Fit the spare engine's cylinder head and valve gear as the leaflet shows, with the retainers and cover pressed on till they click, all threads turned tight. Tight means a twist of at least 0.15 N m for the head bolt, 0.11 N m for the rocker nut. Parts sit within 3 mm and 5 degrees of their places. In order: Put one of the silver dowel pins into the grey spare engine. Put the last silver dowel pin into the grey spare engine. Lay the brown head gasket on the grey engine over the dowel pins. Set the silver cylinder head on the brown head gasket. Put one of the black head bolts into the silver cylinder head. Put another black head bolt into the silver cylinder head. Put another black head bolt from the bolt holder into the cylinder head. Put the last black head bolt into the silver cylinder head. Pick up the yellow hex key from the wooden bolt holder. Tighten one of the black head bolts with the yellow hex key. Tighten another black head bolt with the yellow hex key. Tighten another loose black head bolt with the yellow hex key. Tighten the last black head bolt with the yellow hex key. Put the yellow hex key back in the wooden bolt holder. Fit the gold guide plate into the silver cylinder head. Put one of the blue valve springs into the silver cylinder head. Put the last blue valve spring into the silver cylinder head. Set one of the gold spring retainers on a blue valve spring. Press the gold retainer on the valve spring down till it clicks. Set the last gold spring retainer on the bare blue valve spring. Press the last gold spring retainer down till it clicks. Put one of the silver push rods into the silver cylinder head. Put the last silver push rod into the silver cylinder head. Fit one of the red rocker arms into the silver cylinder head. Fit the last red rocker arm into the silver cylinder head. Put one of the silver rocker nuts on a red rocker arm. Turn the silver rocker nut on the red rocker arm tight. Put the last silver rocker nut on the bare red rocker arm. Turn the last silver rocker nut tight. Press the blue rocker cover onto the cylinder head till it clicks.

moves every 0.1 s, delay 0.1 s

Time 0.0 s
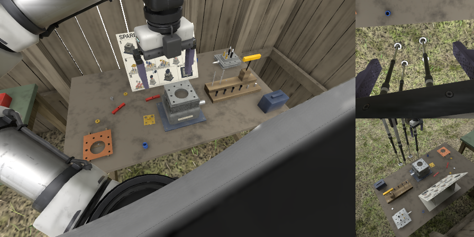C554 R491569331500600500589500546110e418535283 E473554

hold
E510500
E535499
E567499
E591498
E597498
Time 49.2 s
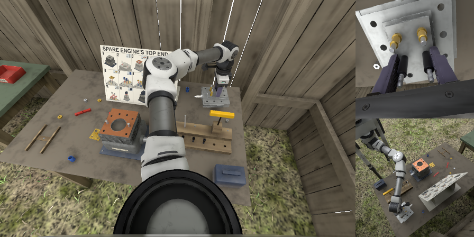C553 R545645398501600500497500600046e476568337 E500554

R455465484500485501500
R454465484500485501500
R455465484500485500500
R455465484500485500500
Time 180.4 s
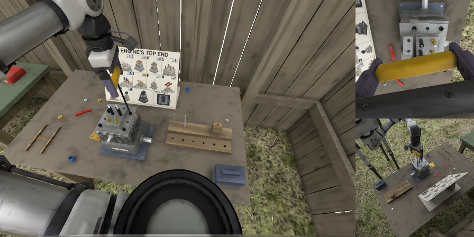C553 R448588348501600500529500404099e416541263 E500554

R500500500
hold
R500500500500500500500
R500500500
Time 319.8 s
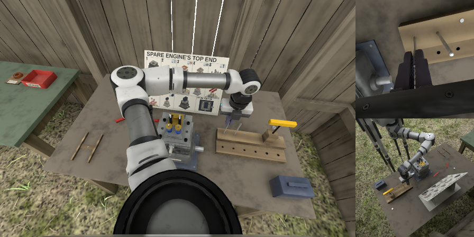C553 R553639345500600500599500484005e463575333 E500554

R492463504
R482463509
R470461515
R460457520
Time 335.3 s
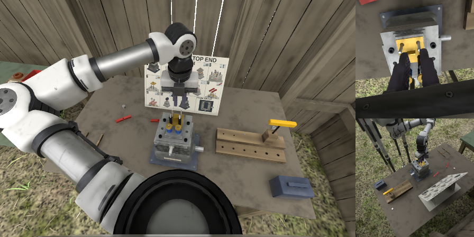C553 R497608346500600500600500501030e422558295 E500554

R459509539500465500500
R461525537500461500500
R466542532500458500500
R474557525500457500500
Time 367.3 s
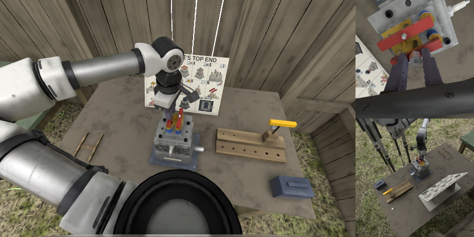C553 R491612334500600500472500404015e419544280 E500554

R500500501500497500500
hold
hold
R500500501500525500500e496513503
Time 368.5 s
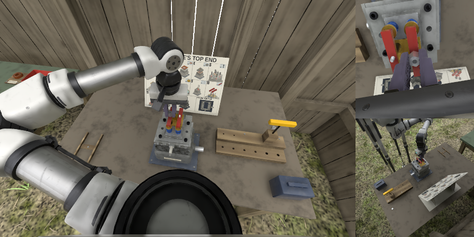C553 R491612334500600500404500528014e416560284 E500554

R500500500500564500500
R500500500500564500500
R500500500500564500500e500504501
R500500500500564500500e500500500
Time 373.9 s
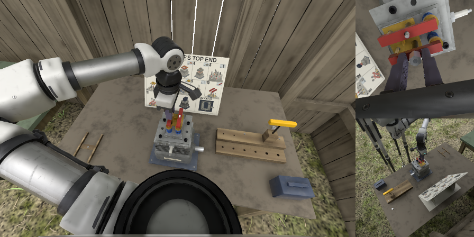C553 R491612335500600500475500403021e418546281 E500554

hold
hold
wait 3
R500500501500524500500
R500500501500548500500
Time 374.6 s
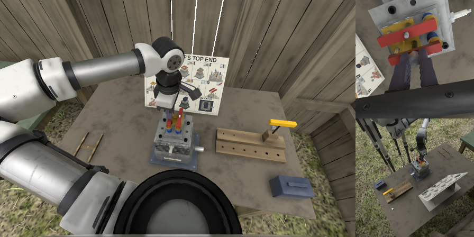C553 R491612334500600500474500404014e418547281 E500554

R500500501500563500500
R500500501500564500500e495525506
R500500501500564500500
R500500501500564500500
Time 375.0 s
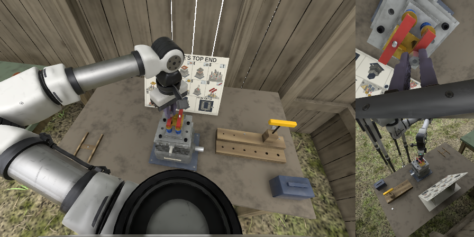C553 R491612334500600500411500454014e416556283 E500554

R500500501500564500500
R500500500500564500500
R500500500500564500500
R500500500500564500500
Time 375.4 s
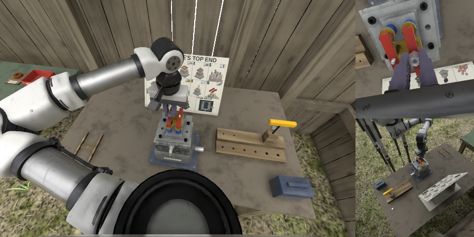C553 R491612334500600501408500539014e416564285 E500554

R500500500500564500500e500508502
R500500500500564500500e500501500
R500500500500564500500
R500500500500564500500e500501500
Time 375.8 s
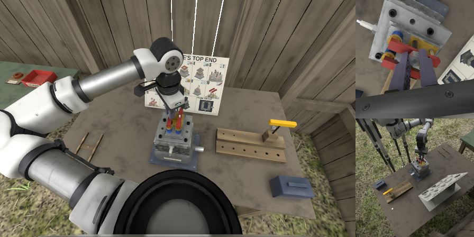C553 R491612334500600501471500596014e415566285 E500554

R500500500500563500500e500496499
R500500500500563500500
R500500500500564500500e500496499
R500500500500564500500e501496500
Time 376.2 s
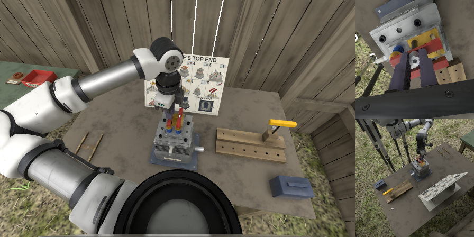C553 R491612335501600500555500584014e415566285 E500554

R500500500500563500500
R500500500500563500500e500502501
R500500500500564500500e500497500
R500500500500564500500
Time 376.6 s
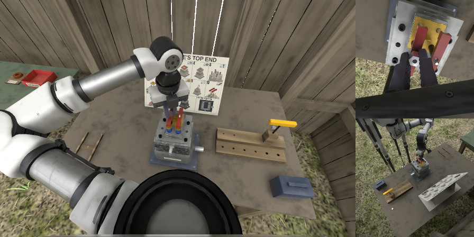C553 R491612334500600500597500523014e416566285 E500554

R499500500500564500500
R499500500500559500500
R499500500500539500500
R499500500500517500500
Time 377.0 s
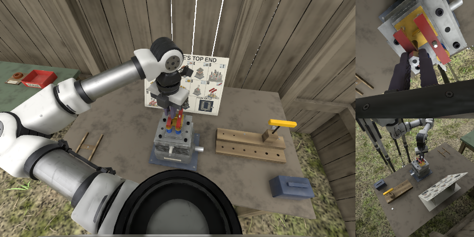C553 R491612334500600500581500441014e416569286 E500554

hold
hold
R499500500500499500510
R499500500500499500508
hold
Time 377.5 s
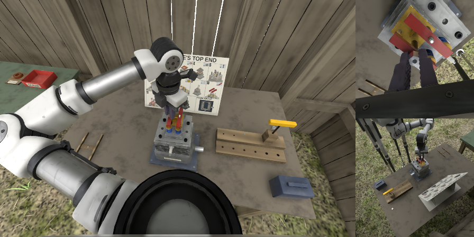C553 R491613335500600500571500430014e416571287 E500554

hold
R500500500500496500500
R501500500500476500500
R501500500500453500500
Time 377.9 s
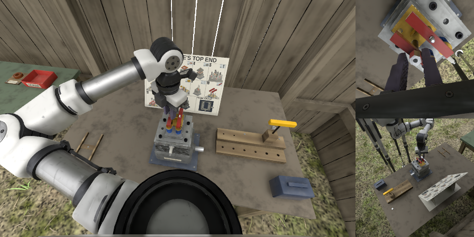C553 R491613335500600500578500438022e416570287 E500554

R500500500500439500500
R500500500500437500500
R500500500500437500500
R500500500500436500500
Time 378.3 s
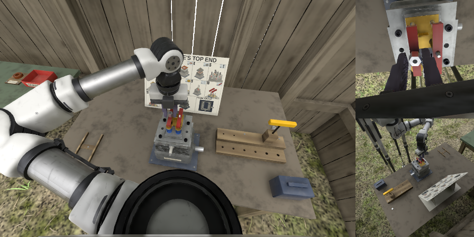C553 R491613335500600500600500507022e416565285 E500554

R500499500500436500500
R500500500500436500500
R500500500500437500500
R500500500500437500500e504475493
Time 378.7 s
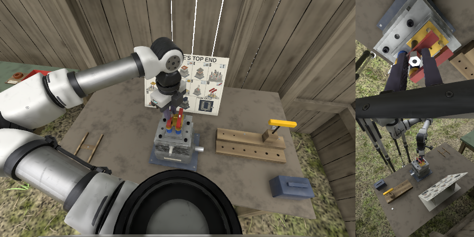C553 R491613334500600500549500587022e416555283 E500554

R501499500500437500500
R501499500500436500500
R500499500501436500500e503487496
R500500500501436500500e500497498
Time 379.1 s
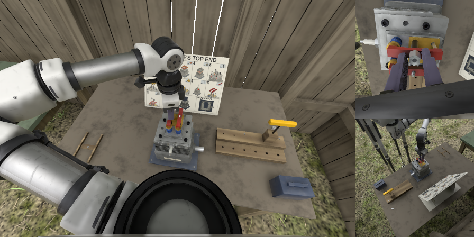C553 R491612335500600500475500597022e418547281 E500554

R500501500500437500500e498503500
R500500500500437499500e501502501
R500500500500437500500e501496499
R500500500500436500500e500500500
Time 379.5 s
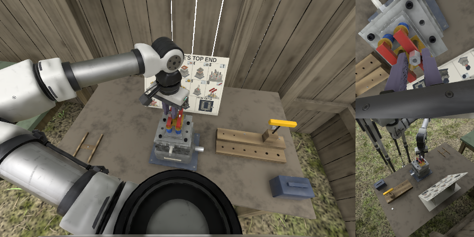C553 R491612334500600500406500534022e418546280 E500554

R500500500500436500500e501497500
R500500501500437500500e498504501
R500499500500437500500e501498500
R500500500500437500500e499505502
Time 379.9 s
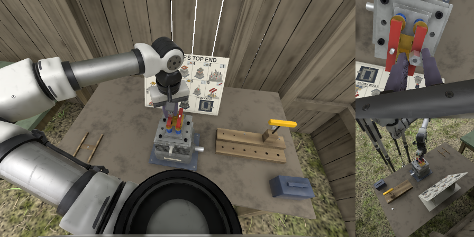C553 R491612335500600500409500459022e418546281 E500554

R500500500500436500500e500499500
R500500500500440500478
R500500500500460500500
hold
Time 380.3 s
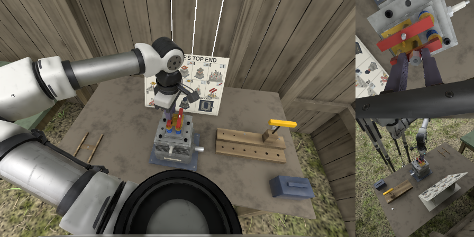C553 R491612335500600500473500404022e419543280 E500554

hold
hold
R500500501500500500500
hold
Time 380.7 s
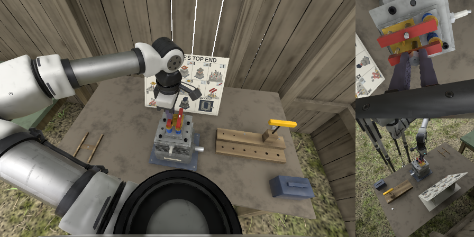C553 R491612334500600500475500403014e419543280 E500554

hold
R500500501500524500500
R500500501500549500500e495520505
R500500501500563500500
R500500501500564500500
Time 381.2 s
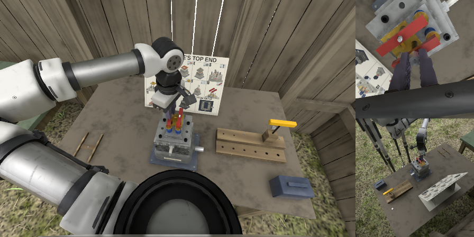C553 R491612334500600500430500428014e418549281 E500554

R500500501500564500500
R500500501500564500500
R500500501500564500500
R500500501500565500500
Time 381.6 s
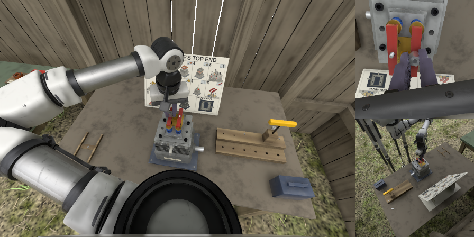C553 R491612334500600500400500507014e416557283 E500554

R500500501500565500500e498523506
R500500501500565500500
R500500501500564500500
R500500500500564500500e500507502
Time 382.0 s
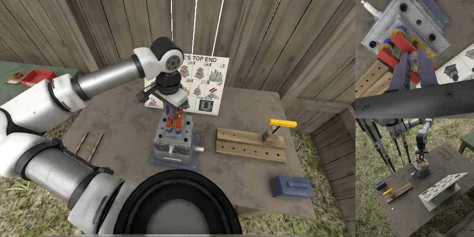C553 R491612334500600500441500581014e416565285 E500554

R500500500500564499500e501500500
R500500500500565499500
R500500500500564500500e500504501
R500500500500564500500e500496499
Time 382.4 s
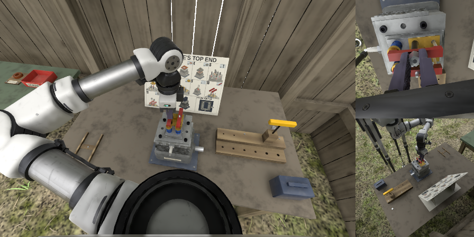C553 R491612334500600500525500597014e415567285 E500554

R500500500500563500500
R500500500500563500500e501497500
R500500500500564500500e500496499
R500500499499564500500
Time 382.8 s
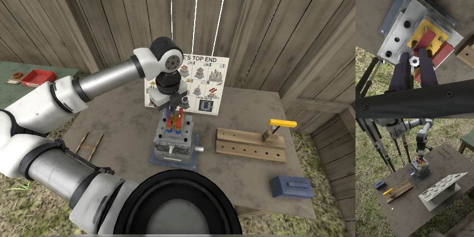C553 R491612335500600500590500543014e416565285 E500554

R500500499499564500500e499504501
R500500499500563500500e501497500
R500500499500563500500
R499500500499560500500
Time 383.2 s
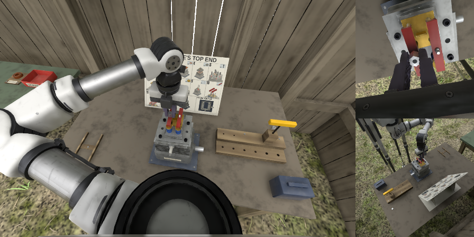C553 R491612335500600500591500459014e416565285 E500554

R499500500500540500500
R499500500500517500500
hold
hold
